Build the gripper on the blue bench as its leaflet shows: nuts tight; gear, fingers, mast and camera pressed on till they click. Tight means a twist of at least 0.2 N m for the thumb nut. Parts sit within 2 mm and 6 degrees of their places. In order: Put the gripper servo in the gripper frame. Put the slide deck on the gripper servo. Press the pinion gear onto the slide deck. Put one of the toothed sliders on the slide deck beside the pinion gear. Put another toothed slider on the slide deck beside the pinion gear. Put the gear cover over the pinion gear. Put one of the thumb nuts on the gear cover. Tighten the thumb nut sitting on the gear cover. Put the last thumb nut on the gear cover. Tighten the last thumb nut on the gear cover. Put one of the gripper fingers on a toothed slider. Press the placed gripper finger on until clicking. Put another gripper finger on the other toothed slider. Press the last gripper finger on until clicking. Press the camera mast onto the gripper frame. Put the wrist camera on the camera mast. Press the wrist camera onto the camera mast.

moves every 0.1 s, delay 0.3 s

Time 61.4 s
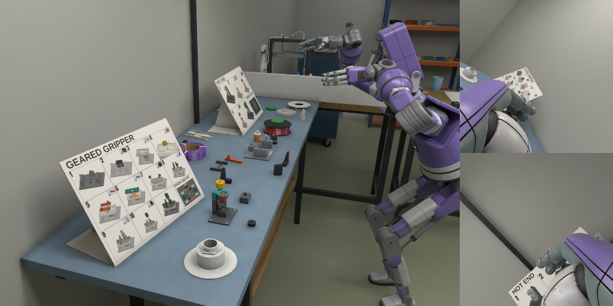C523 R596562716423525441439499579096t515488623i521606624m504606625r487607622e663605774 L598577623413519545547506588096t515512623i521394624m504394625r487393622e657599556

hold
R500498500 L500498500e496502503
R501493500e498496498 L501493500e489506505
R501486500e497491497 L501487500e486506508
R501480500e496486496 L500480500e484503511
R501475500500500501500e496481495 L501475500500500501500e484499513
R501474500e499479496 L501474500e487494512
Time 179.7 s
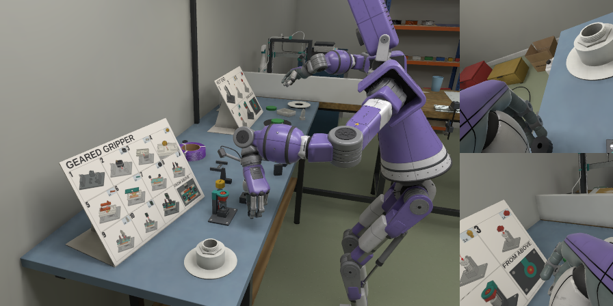C523 R566609723429571497496500600030t516516607i516578608m506544574r490540566e672581724 L518653495500600500469500595017t516470624i524437625m506439625r490458556e582601496

L507495547500519500500t501485496e493494504
L507495548501520500500t501484495i498509497m500508497e490494507
L507496547501519499500t501486496i498508498m500507497e489494508
L507495548501520499500t500487497i499507499m500506498e487495511
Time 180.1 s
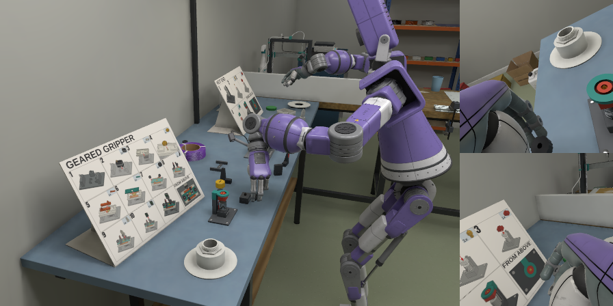C523 R566609723429571497496500600030t516516607i516578608m506544574r490540566e672581724 L521649510500600500490500599017t516470624i524437625m506439625r490457556e581598495

L507496548500520500500t500489497i499506498m499505498e486497513
L507496546500519500500t500488497e485498515
L507495547500519500500i499506498e484498517
L507495547501519499500m500505498e483498519
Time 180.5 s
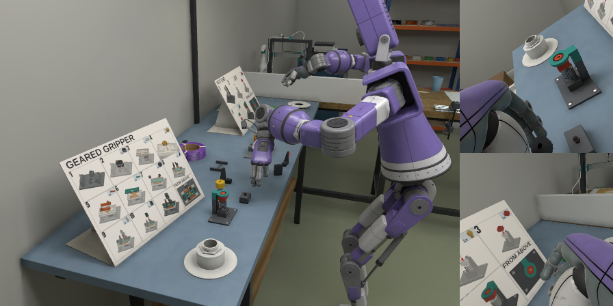C523 R566609723429571497496500600030t516516607i516578608m506544574r490540566e672581724 L524647533500600500523500597017t515470624i523437625m507439625r490457555e576595499

L507495547501520499500e483495521
L508496547500520500500e482490522
L507495547500519500500e480481526
L507496547500519500500e481478526
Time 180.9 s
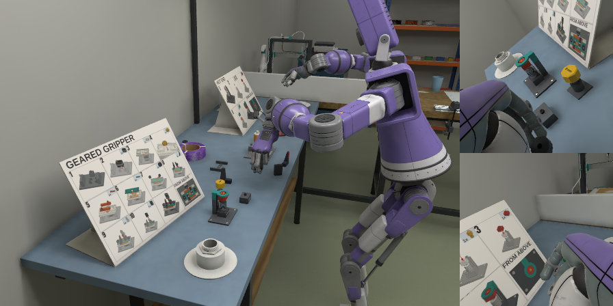C523 R566609723429571498496500600030t516516607i516578608m506544574r490540566e672581724 L527644554500600500550500587017t515470624i523437625m506439625r490457555e569595507

L507494547501519500500i499507498e483475528
L508495546501520500500e485478530
L508495546500519499500t501486496m500506498e487487530
L507495547500520499500t500488496m500505498e489494531
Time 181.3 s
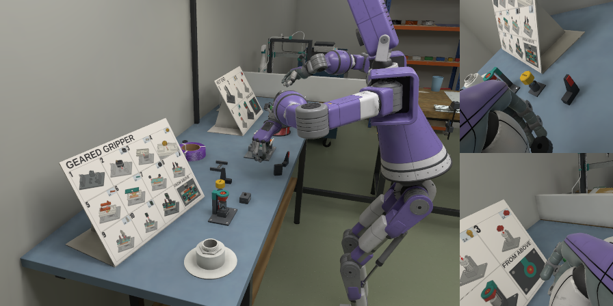C523 R566610723429571497496500600030t516516607i516578608m506544574r490540566e672581724 L530643574500600499573501568017t515470624i524437625m506439625r490457555e560588518

L506495547501519500500t500489497i499506498e491497529
L507496546501519500500t500488497i499507498e493498529
L508494547501520500500t500489497i499506498e494497530
L508495548500520500500t500487496i499507498m500506498e495496531
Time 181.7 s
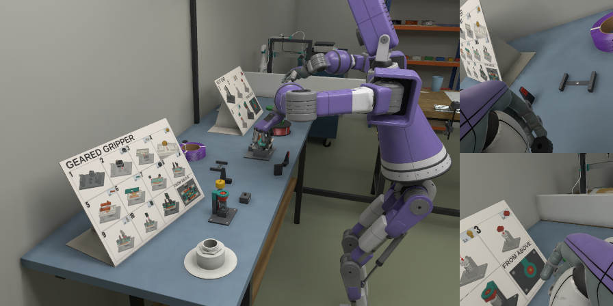C523 R566609723429571498496500600030t516516607i516578608m506544574r490540566e672581724 L533640594500600499590500544017t515470624i524437625m506439625r490457555e554581531

L507496546500519500500m500505498e496497530
L507494547501520500500t500489497i499506498e498496529
L507496546501520500500t501487496i499507498m500506497e499498528
L507494548501520500500t501485496i499508498m500507497e500502529
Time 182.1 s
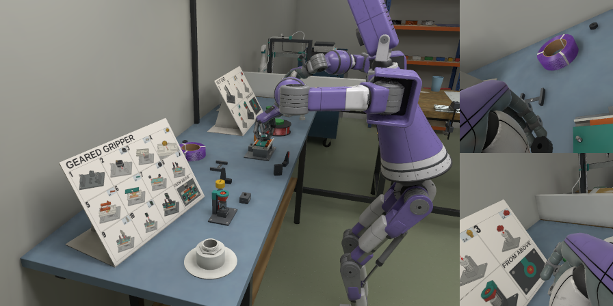C523 R566610723430571497496500600030t516516607i516578608m506544574r490540566e672581724 L536639614500600499599500517017t515470624i523437625m506439625r490457555e552580545

L507497544501518500500t501484495i499509498e501506526
L506500538501516500500
L504507527501511501500
L503514515500506500500
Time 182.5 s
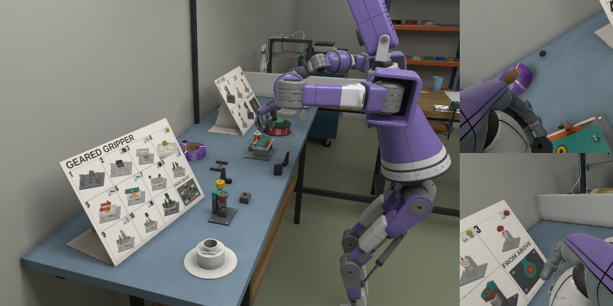C523 R566610723429571498496500600030t516516607i516578608m506544574r490540566e672582724 L539636635500600499599500487017t515470624i524437625m507439625r490457555e551579557

L501515505500503500500
L499512501t501489497i499506498m499505498
L500508500
L500503500
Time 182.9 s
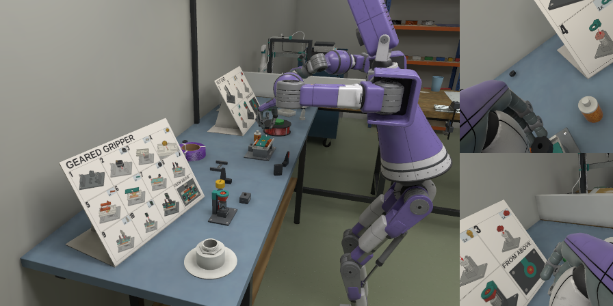C523 R566610723429571497496500600030t516516607i516578608m506544574r490540566e672581724 L541639647500600499595500470016t515469624i524437626m507439625r490457555e552582565

hold
hold
L500501498501500500500
L500501497502500500500
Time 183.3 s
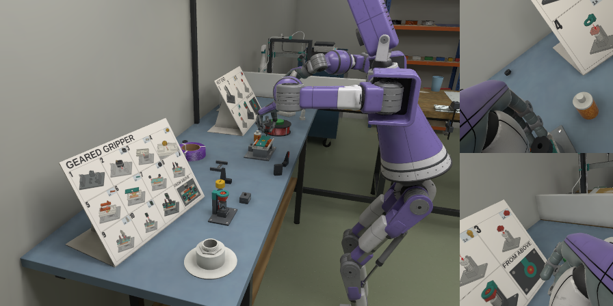C523 R566609723429571497496500600030t516516607i516578608m506544574r490540566e672581724 L541643648500600500595500469017t515470624i524437625m506439625r490457555e552585566

L499502497503499500500
L499503498
L500504499501500500500
hold
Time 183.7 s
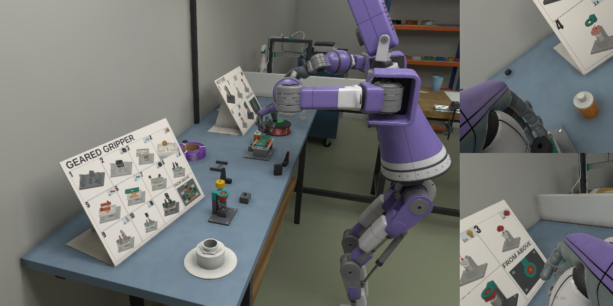C523 R566609723429571497496500600030t516516607i516578608m506544574r490540566e672581724 L541643647500600502595501469017t515470624i524437625m506439625r490457555e552585564

hold
hold
L500501500
L500502500
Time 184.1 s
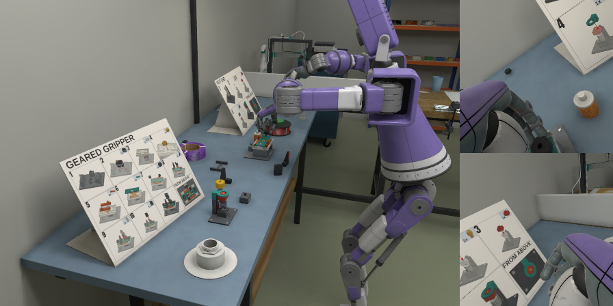C523 R566609723429571497496500600030t516516607i516578608m506544574r490540566e672581724 L541644647500600503595501470017t515470624i524437625m506439625r490457555e551586563

L500504500
L499504500501501500500
L499504500501503500500
L500504499500506500500
L500503500500511500500e499497491
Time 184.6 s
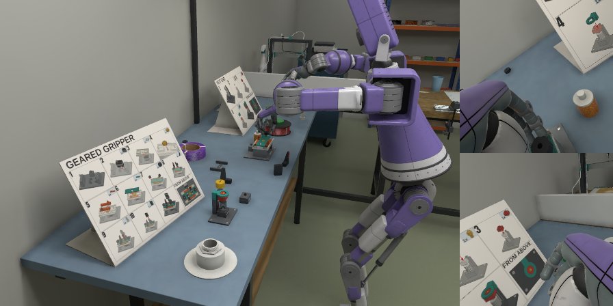C523 R566609723429571497496500600030t516516607i516578608m506544574r490540566e672581724 L541645647500600503595501470017t515470624i524437625m506439625r490457555e551587563

L499503500500516500500t500488497i498508498
L499502500500519500500t500486496i498509497
L499502500500520500500t500484495m500505498
L499502500500521500500i499510497m500506498
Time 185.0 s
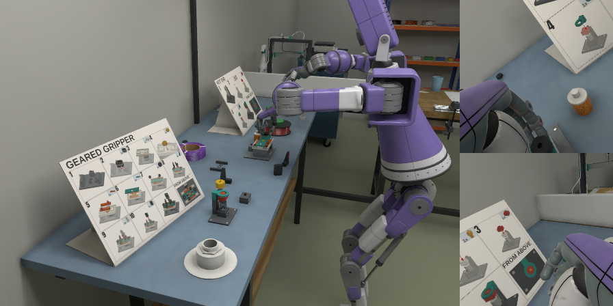C523 R566609723429571497496500600030t516516607i516578608m506544574r490540566e672581724 L541646647500600504591502458017t516470624i524437625m506439625r490457555e551587561

L499502500500521500500i499509497m500505498e500495488
L499502500500520500500
L499502501500519500500
L499502501500516500500
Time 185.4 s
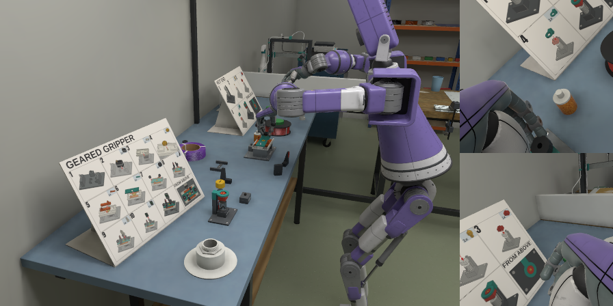C523 R566609723429571497496500600030t516516607i516578608m506544574r490540566e672581724 L540646647501600504575502433016t516470624i524437625m506440625r490457555e551586554

L499502500500511500500
L499502500500505500500
hold
Lt499483495m500505499
